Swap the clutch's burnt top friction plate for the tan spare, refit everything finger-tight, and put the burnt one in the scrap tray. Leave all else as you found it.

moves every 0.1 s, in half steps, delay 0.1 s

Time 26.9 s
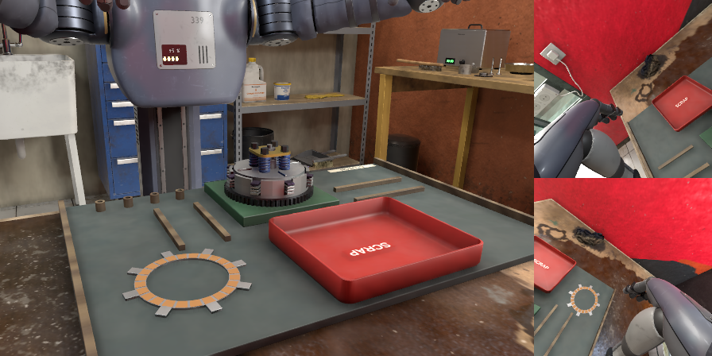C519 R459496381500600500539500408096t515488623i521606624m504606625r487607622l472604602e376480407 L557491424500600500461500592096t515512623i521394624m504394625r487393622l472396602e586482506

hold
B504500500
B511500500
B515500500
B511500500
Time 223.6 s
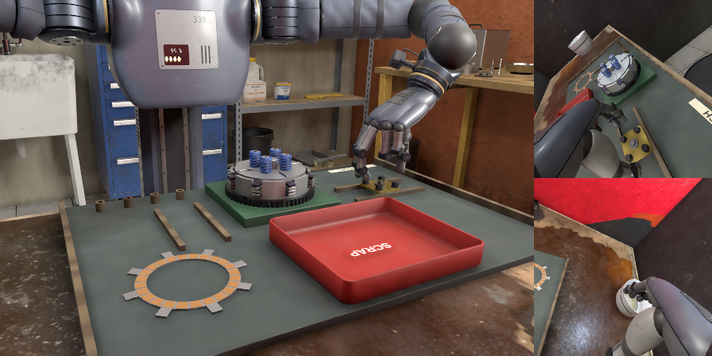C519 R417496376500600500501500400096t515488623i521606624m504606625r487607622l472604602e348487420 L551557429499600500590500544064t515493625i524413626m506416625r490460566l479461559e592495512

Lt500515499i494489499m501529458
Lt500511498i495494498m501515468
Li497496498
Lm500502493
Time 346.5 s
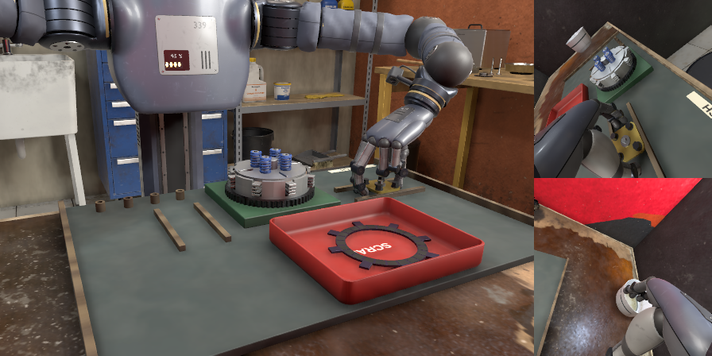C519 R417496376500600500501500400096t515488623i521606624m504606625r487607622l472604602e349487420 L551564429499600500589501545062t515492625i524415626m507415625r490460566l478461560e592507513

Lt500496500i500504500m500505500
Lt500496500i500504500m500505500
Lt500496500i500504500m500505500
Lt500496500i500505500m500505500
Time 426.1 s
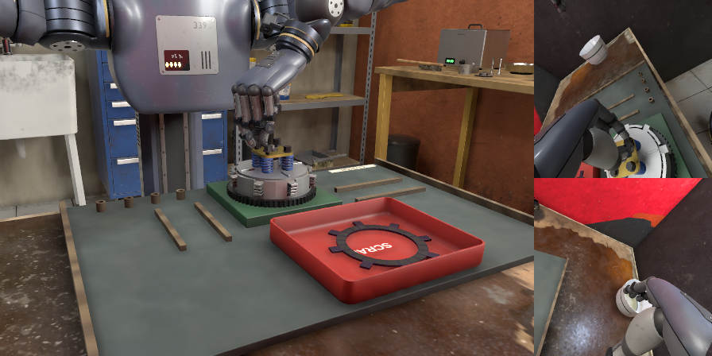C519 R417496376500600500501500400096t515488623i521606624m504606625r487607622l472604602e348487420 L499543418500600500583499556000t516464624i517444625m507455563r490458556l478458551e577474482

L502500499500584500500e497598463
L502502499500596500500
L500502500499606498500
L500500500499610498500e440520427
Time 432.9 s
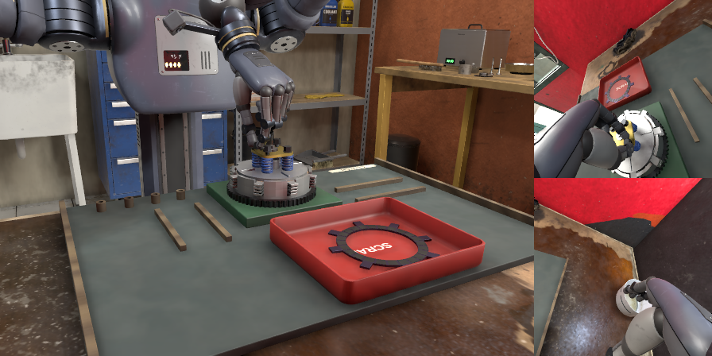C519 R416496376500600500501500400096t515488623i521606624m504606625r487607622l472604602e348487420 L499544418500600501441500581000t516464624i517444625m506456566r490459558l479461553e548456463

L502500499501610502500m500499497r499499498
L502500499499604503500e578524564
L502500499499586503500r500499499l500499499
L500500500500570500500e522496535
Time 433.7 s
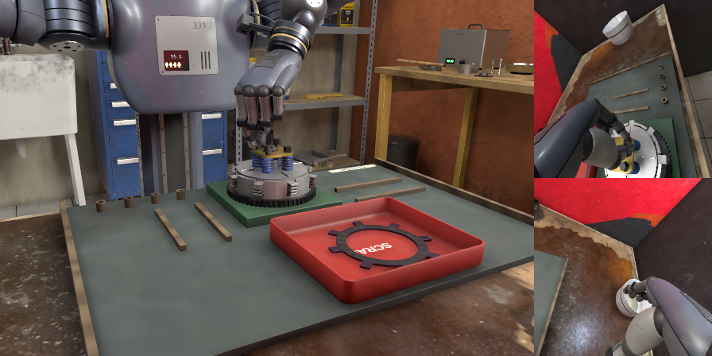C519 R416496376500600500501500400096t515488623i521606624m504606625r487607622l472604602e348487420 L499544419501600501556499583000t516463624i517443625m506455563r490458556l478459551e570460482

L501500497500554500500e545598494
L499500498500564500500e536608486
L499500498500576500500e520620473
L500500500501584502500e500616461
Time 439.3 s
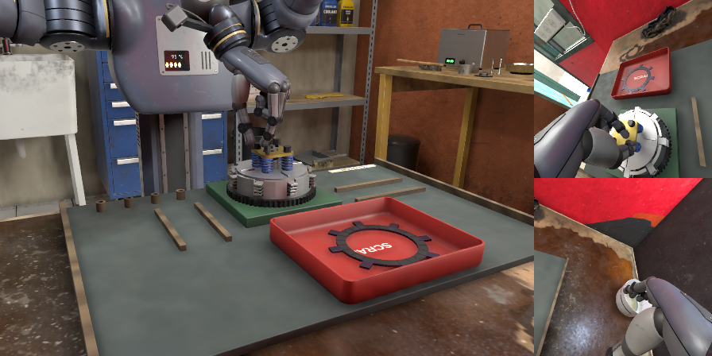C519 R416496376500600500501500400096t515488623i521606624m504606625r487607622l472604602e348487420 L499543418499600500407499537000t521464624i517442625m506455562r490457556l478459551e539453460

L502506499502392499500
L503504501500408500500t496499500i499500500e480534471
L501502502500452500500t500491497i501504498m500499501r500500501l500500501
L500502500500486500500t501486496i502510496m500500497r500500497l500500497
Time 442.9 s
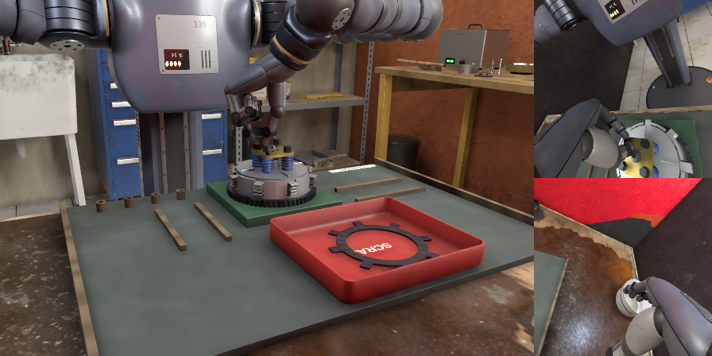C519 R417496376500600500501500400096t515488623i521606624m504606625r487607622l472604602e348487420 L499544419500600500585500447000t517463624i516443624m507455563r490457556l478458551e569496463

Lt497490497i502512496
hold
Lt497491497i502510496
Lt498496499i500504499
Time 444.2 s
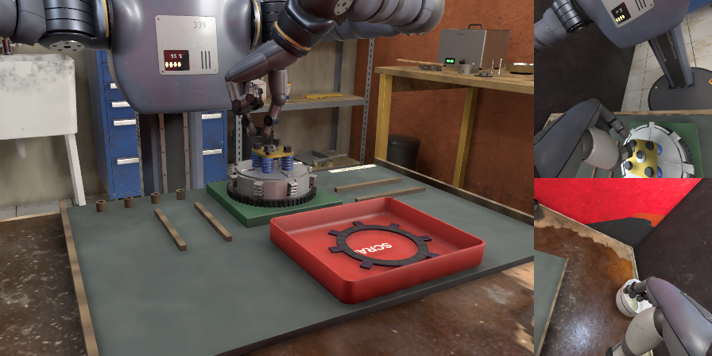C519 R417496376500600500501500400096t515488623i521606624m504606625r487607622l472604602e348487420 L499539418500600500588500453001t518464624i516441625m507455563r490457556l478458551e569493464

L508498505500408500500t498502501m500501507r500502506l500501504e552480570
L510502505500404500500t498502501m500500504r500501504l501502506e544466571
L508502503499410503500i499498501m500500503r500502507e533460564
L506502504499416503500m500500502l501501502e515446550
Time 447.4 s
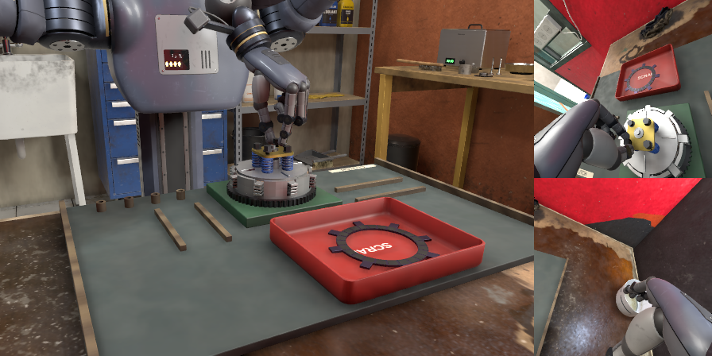C519 R417496376500600500501500400096t515488623i521606624m504606625r487607622l472604602e348487420 L507543422500600500416500554001t515466625i516444626m506456574r490460566l479460559e552459463

Lm500500497l500500497
Lm500500497r500500497
Lt502484495m500500497r500500497l501499498
Lm500500497l501499498
Lm500500497r500500497l500499498
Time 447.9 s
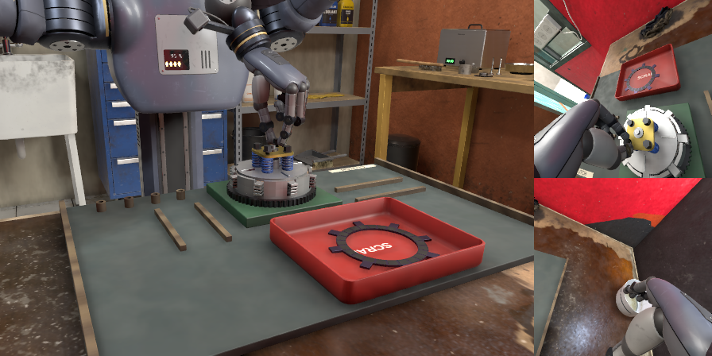C519 R417496376500600500501500400096t515488623i521606624m504606625r487607622l472604602e348487420 L507543422500600500416500554000t515465624i516445626m507456570r490460562l479460556e552459463

hold
L500500500500508500500m500500497r500499497l500500498e503494507
L500500500500544500500e530496527
L500500500501584502500m500500497l500499498
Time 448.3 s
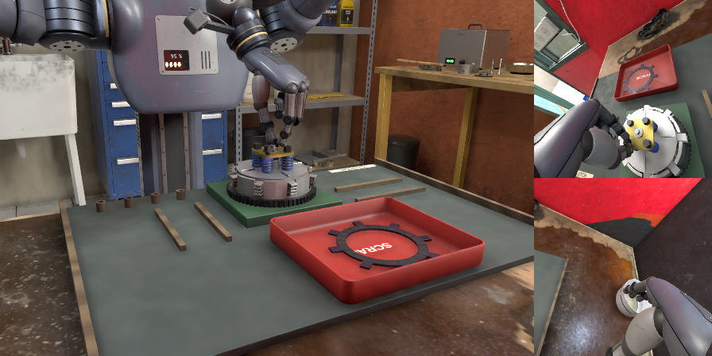C519 R416496376500600500501500400096t515488623i521606624m504606625r487607622l472604602e348487420 L507543422500600500417500556000t515464624i516445626m507456567r491460559l479459554e552459464

L502500499501604502500m500500497r499499498l500499498e584514569
L502500499500606500500
L500500500498604501500e577528578
L500500500500602500500m500499499r500498499e557516572
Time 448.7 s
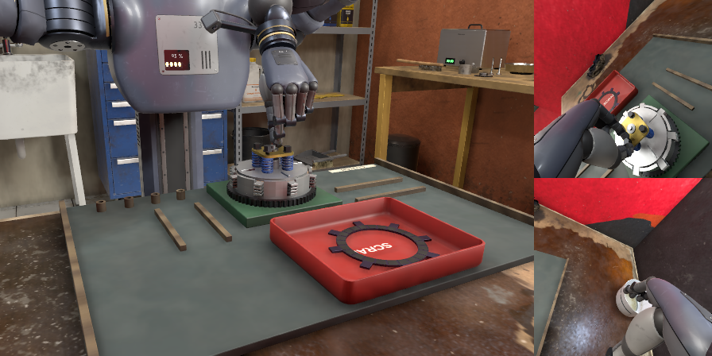C519 R417496376500600500501500400096t515488623i521606624m504606625r487607622l472604602e348487420 L507543422500600501474499597000t515464625i516445626m507456563r490458556l478458551e568462477

L501500502500586500500e533504554
L501500502501568502500
L500500500501560502500
L502500499501560502500
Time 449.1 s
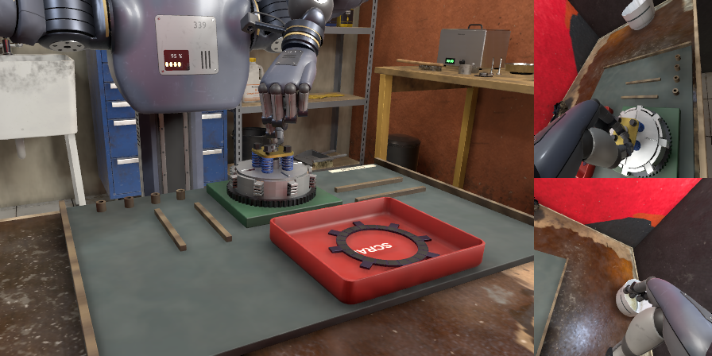C519 R416496376500600500501500400096t515488623i521606624m504606625r487607622l472604602e348487420 L507543422501600501544499590000t515464624i516444626m507455562r490457556l478458551e576464489

L502500499500560500500e525552503
L499500498498558501500e533584496
L500500500500560500500e528592489
L500500500500572500500e517600477
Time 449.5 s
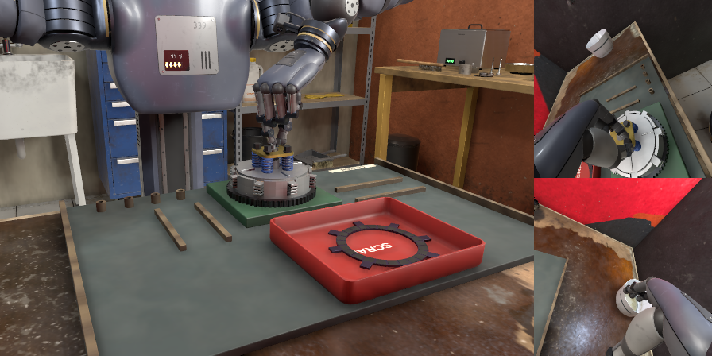C519 R417496376500600500501500400096t515488623i521606624m504606625r487607622l472604602e348487420 L507543422500600500578500562000t516464625i516444626m507455562r490457556l478458551e582475490

L500500500500588500500e500592460
L502500499500598500500
L500500500500604500500
L500500500499608498500t500486495i503516494e451520422
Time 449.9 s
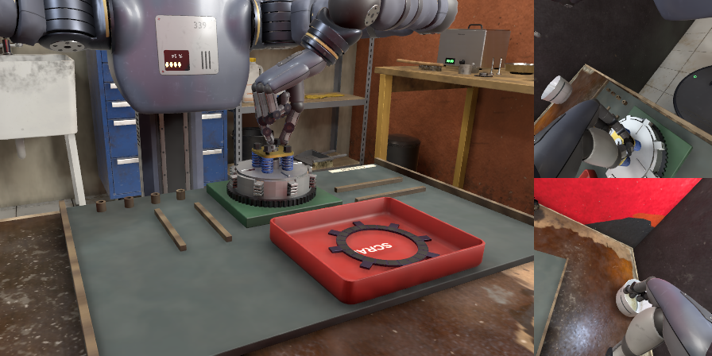C519 R417496376500600500501500400096t515488623i521606624m504606625r487607622l472604602e348487420 L507543422500600500600500500000t516463624i516444626m507455562r490457556l478458551e582493481

L500500500499608498500
L500500500499608498500e434494422
L502500499499608498500e433482431
L502500499499606498500e431480436
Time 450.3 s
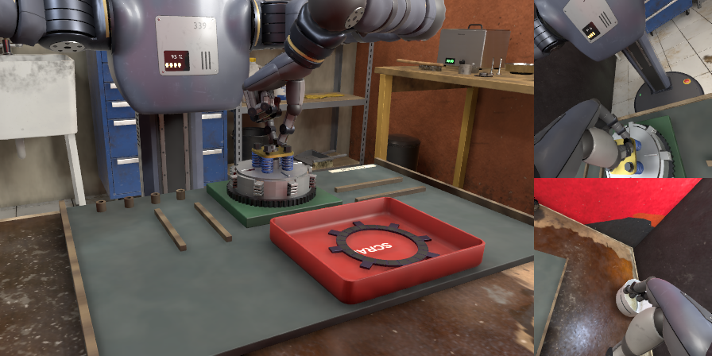C519 R417496376500600500501500400096t515488623i521606624m504606625r487607622l472604602e348487420 L507543423499600500568500427000t515464624i517444626m507455562r490457556l478458551e570496465

L500500500499606498500e434458450
L500500500499608496500e432426462
L502500499499608496500e437434470
L502498499499558496500t501492498i501508498
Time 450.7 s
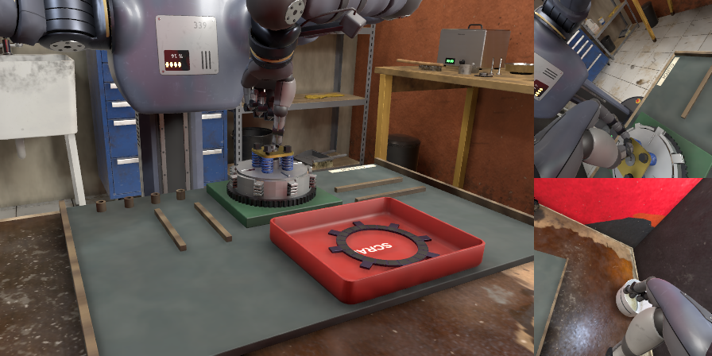C519 R417496376500600500501500400096t515488623i521606624m504606625r487607622l472604602e348487420 L507543423499600500504500400000t515464624i517444626m507455562r490457556l478458551e556487454

L502498499499472498500t500499500i500499500
L502496499499412498500t500502500i500499500e537502524
L500496500499392498500t500503500i500497500
L500496500499390498500t501504500i500497500e562494549
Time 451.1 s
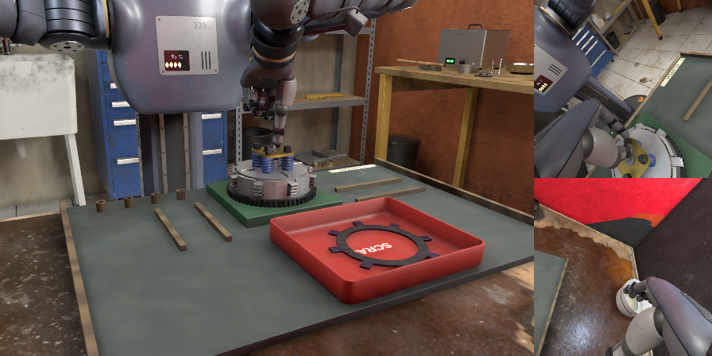C519 R417496376500600500501500400096t515488623i521606624m504606625r487607622l472604602e348487420 L507543423500600500510500400001t514465625i517442626m507455562r490457556l478458551e556484455

L500496500498390501500t500504500i499497500
L502496499498390501500t500502500e567488569
L502498499500390500500i499498499m500501505r500502504l500502504
L500498500500392500500t500499499m500501504l500501503e553474578
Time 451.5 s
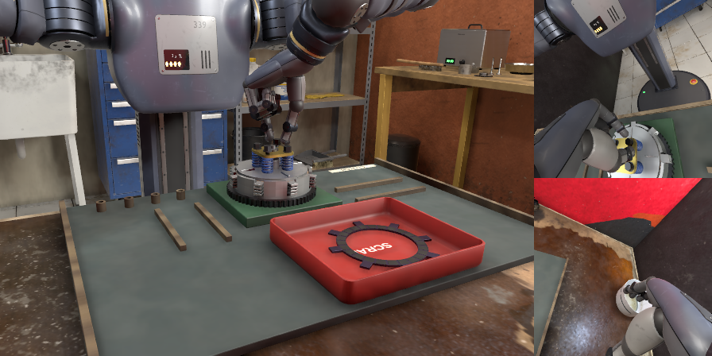C519 R417496376500600500501500400096t515488623i521606624m504606625r487607622l472604602e348487420 L507542422501600500586500450007t515469625i516439626m507455563r490457556l478458551e569483467

L501500502498392501500t500499500m500501508r500502507l501502506
L501498502497394499500m500500505e531452576
L500498500497402499500l500500503e508432561
L500500500498414501500m499500502r500500502l500500502
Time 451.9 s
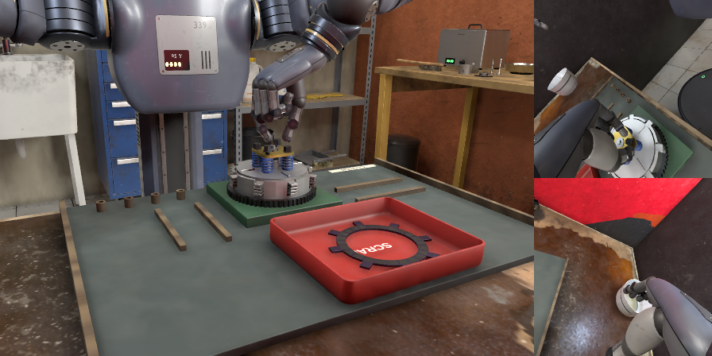C519 R417496376500600500501500400096t515488623i521606624m504606625r487607622l472604602e348487420 L507542422501600501596499528006t515468625i516438625m507456570r490459563l479461557e579475483

L498500501499438503500m499500502r500500502l500500502e476426528
L498498501498460501500r500500502
L500500500499468498500m500500502r500500502
L500500500500470500500m500500502
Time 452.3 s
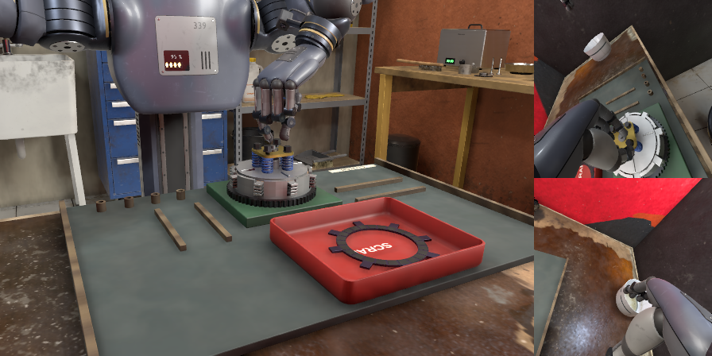C519 R416496376500600500501500400096t515488623i521606624m504606625r487607622l472604602e348487420 L507542422500600500577500563006t515468625i516438625m506456572r490459565l478461559e574460490

L500500500500470500500
L500500500500468500500e430426495
L502500499500468500500e441444497
L501500502502470499500e465470498
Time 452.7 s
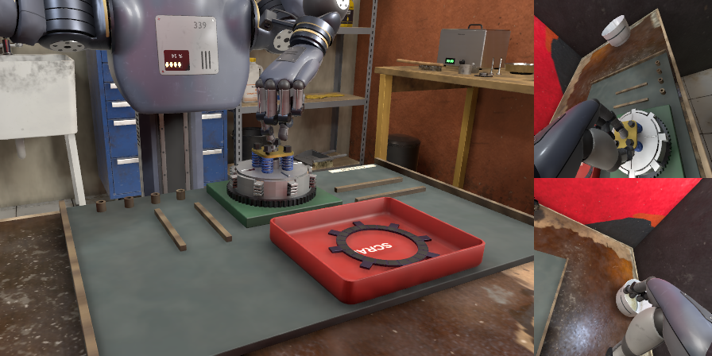C519 R417496376500600500501500400096t515488623i521606624m504606625r487607622l472604602e348487420 L507542422500600500558500581006t515468625i516438625m506456574r490459566l479461559e562445489

L501500502502470499500e489492500
L500498500500468500500
L500500500500468500500e531528497
L499500498500470500500e534534494
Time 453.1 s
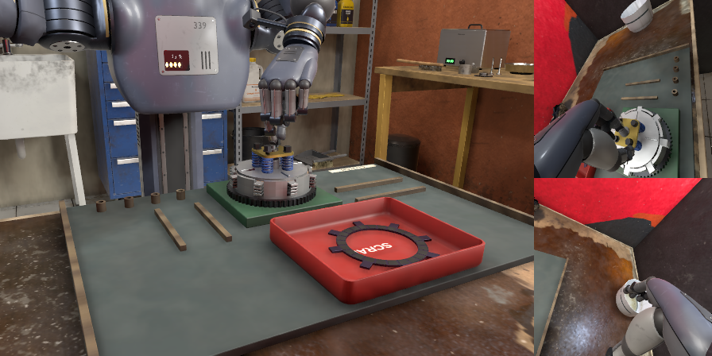C519 R417496376500600500501500400096t515488623i521606624m504606625r487607622l472604602e348487420 L507542422500600501538499593006t515468625i516438625m506456574r490459566l479461559e559442489

L501500497498470501500e527530492
L500500500498466501500e519528488
L500500500500442500500e502520471
L500500500502416499500
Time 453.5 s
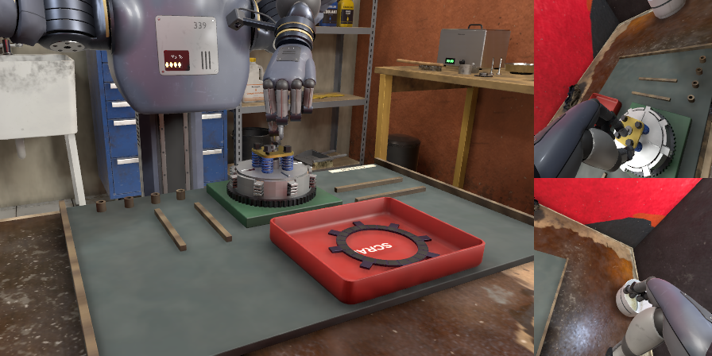C519 R417496376500600500501500400096t515488623i521606624m504606625r487607622l472604602e348487420 L507542422500600500512500599006t515468625i516438625m506456574r490459566l479461559e565449487

L500500500500400500500e431480436
L500502500500394500500
L500502500500392500500e420498430
L500504500500390500500e453542422
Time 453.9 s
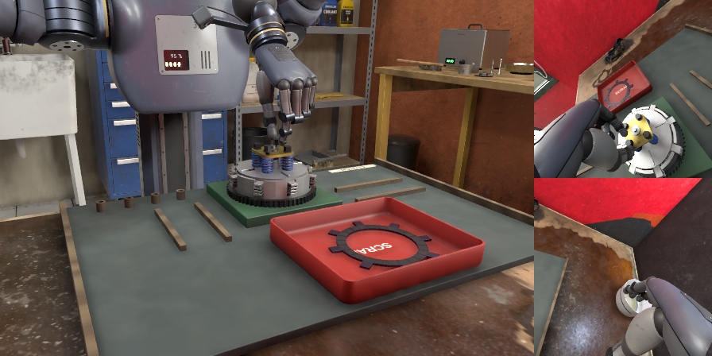C519 R416496376500600500501500400096t515488623i521606624m504606625r487607622l472604602e348487420 L507542422499600500449500586006t515468625i516438625m506456574r490459566l479461559e553447475

L501504502502390499500e475568424
L503506501502390499500t500497499
L501506502502390499500t500494499i500504500
L496504501502392499500t501498499
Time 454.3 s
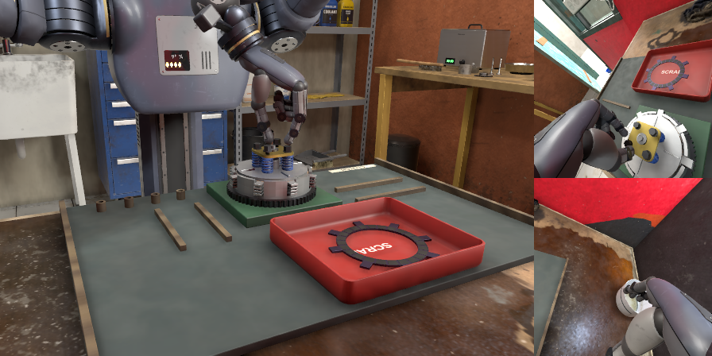C519 R417496376500600500501500400096t515488623i521606624m504606625r487607622l472604602e348487420 L507543422500600499400500509006t514468625i516438625m506456574r490459566l479461559e545457460

L498504501500424500500t501500500i500504500
L503502501500470500500i500504500
L503500501t500499500i500501500
Lt500494498i501505498m500500499r500500499l500500499
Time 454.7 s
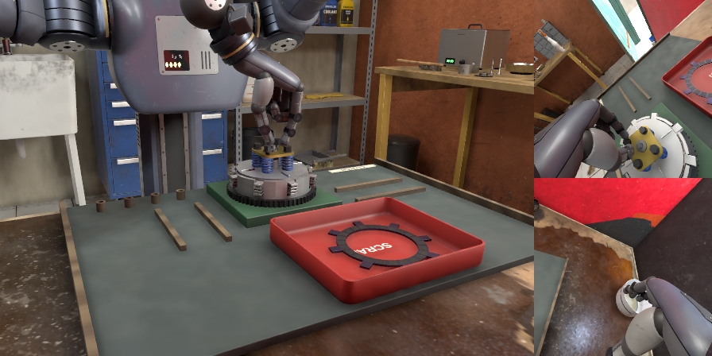C519 R417496376500600500501500400096t515488623i521606624m504606625r487607622l472604602e348487420 L507543422500600500406500465002t515467624i516442626m506456574r490459566l479461559e540461455

Lt501487496i502510496m500500497r500500497l500500497
L500500500500532500500t501485495i502513495l501500497
L502500499500578500500t501487496m500500497r500500497e519480521
L502498499500602500500m500500497r500500497l501499498
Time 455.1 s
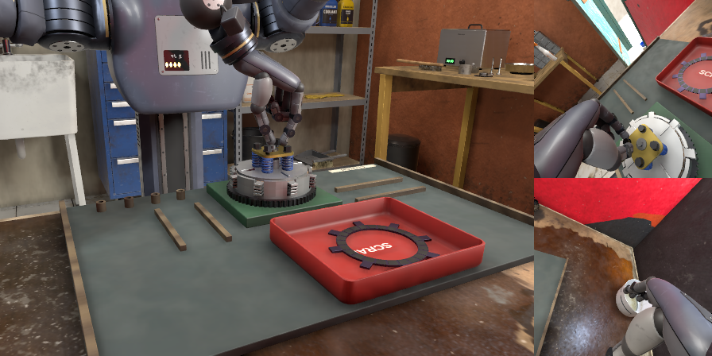C519 R416496376500600500501500400096t515488623i521606624m504606625r487607622l472604602e348487420 L507543422500600500401500483000t515464624i516444625m506456571r490459563l479461557e541461456

L500498500500608500500m500500497l501499498
L500500500500610500500m500500497r500500497l500500498e561488547
L500500500500610500500m500500497r500500497l500500498
L500498500500608500500e580506564
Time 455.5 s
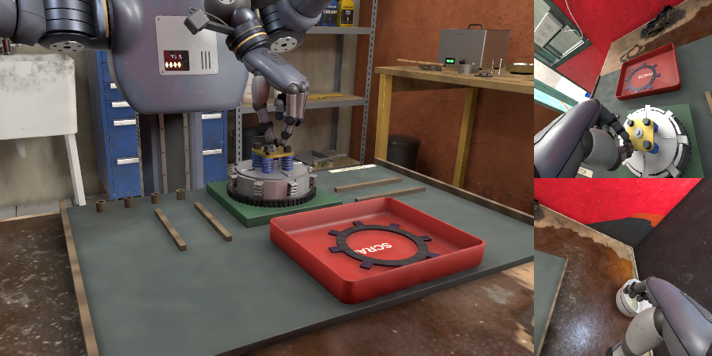C519 R416496376500600500501500400096t515488623i521606624m504606625r487607622l472604602e348487420 L507543422500600500421500561000t515464624i516444625m506456568r490459560l479460554e550457464

L500500500501608502500m500500497r500499497l500499498
L500500500501606502500e585524577
L500500500500604500500
L500500500498594501500m500499497r499499499l500499499e552518564
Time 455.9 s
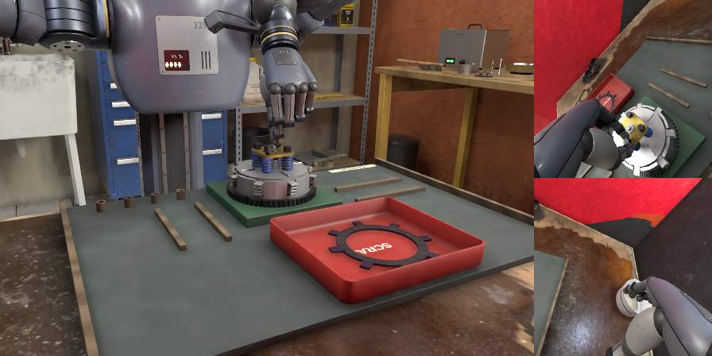C519 R417496376500600500501500400096t515488623i521606624m504606625r487607622l472604602e348487420 L507543422500600501491499600000t515464624i516444625m506456565r491459557l479459552e568461479

L503500501501576502500e527500548
L503500501501564502500
L502500499501560502500
L501500497501558502500e524538508
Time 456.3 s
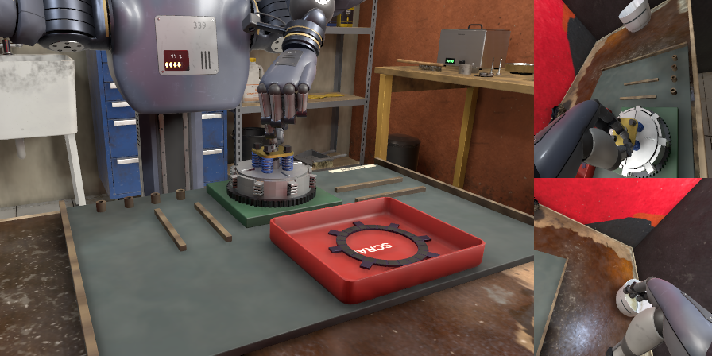C519 R416496376500600500501500400096t515488623i521606624m504606625r487607622l472604602e348487420 L506543422501600500547499588000t515463624i516444625m506455563r490458556l478458551e576462489

L501500497500558500500e534570500
L501500497500558500500e535586495
L499500498500562500500e524592484
L500500500500576500500e516604475
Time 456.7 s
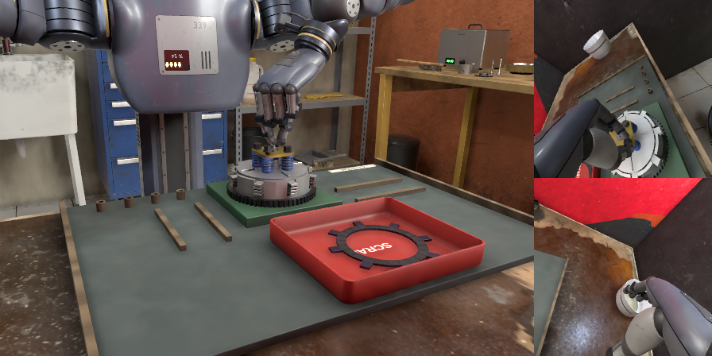C519 R417496376500600500501500400096t515488623i521606624m504606625r487607622l472604602e348487420 L507543422501600500580499560000t516464624i516444625m506455563r490458556l478458551e582475489

L502500499500588500500e500596460
L502500499500598500500
L500500500500606500500
L500500500500610500500
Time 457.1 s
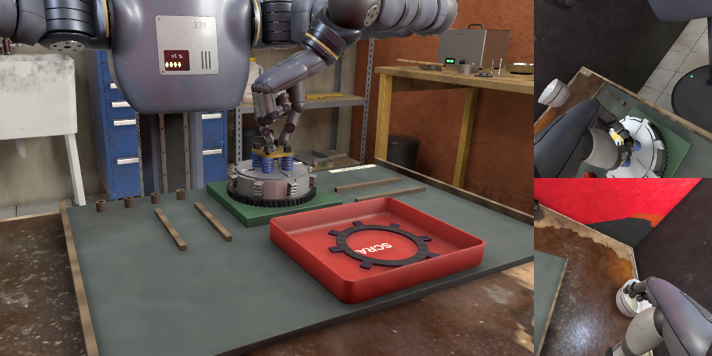C519 R417496376500600500501500400096t515488623i521606624m504606625r487607622l472604602e348487420 L507543422500600500600500496000t516463624i516444625m506455563r490458556l478458551e582494481

L500500500501612497500e440506420
L500500500501612497500e432484423
L500500500501610497500
L500498500499610498500e429478437
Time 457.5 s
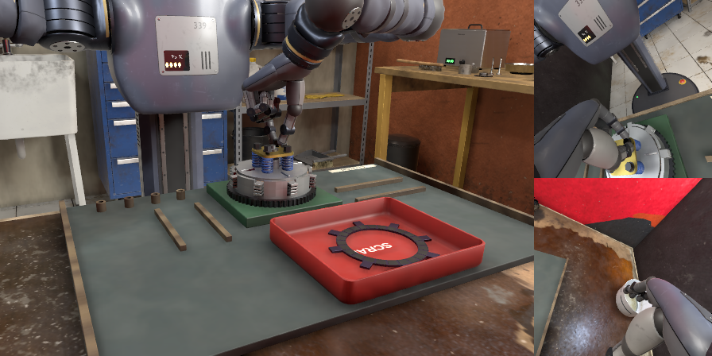C519 R417496376500600500501500400096t515488623i521606624m504606625r487607622l472604602e348487420 L507543423499600500564500423000t516464624i516444625m506455563r490458556l478458551e569496464

L499498498499610498500e430440452
L500500500499610496500e429424461
L500498500499600496500t500490497i502510496r500499499e439430474
L502496499500526496500t500496499i501504499e474456495
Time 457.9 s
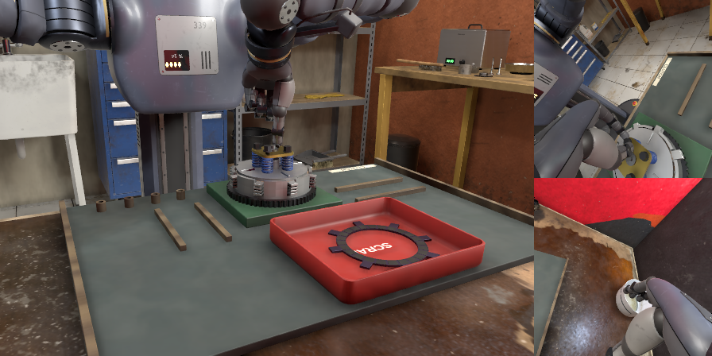C519 R417496376500600500501500400096t515488623i521606624m504606625r487607622l472604602e348487420 L507543423499600500487499401000t516464624i516444625m506455563r490458556l478458551e555486454

L502496499499442498500t500501500i500499500r500501500
L502496499499400498500t499502500i499498500r500501500e540496527
L500494500499392498500t500502500i499498500
L500494500500392500500e563494553
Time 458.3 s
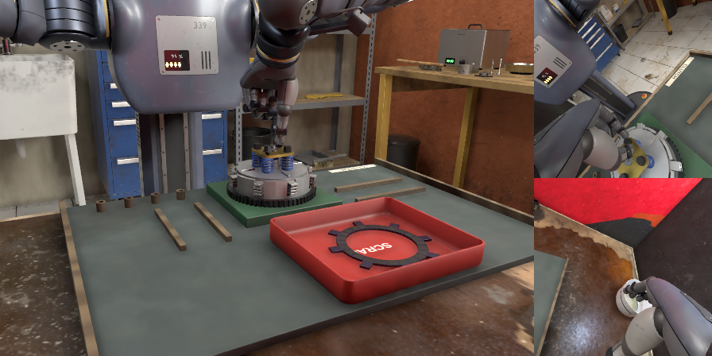C519 R417496376500600500501500400096t515488623i521606624m504606625r487607622l472604602e348487420 L507543422500600500529500404003t515466624i516441625m506455563r490458556l478458551e556481456

L500496500500392500500
L502498499500390500500m500500502r500500502l500501501e563484570
L500498500498390501500t500501500i500499500r500501504l500500503
L501500502498392501500i500498500m500501507l500501504e550470580
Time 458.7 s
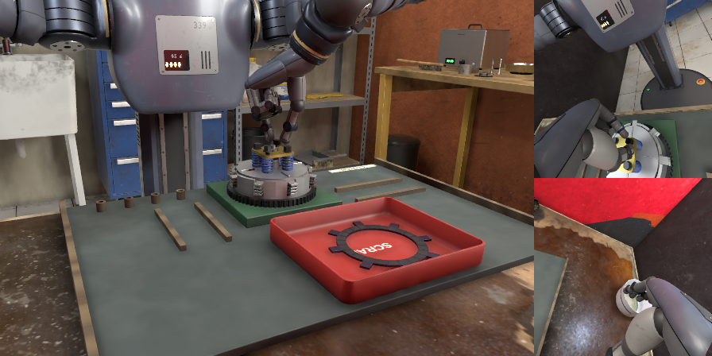C519 R417496376500600500501500400096t515488623i521606624m504606625r487607622l472604602e348487420 L507542422501600500590500457004t516466624i516441625m506455563r490458557l478459552e570479468

L501500502498392501500m500501505
L500500500498396501500t500501500m500503505r500500502e516438569
L500500500498400501500m500501504r500500502l501502503
L498498501500422500500m500501504
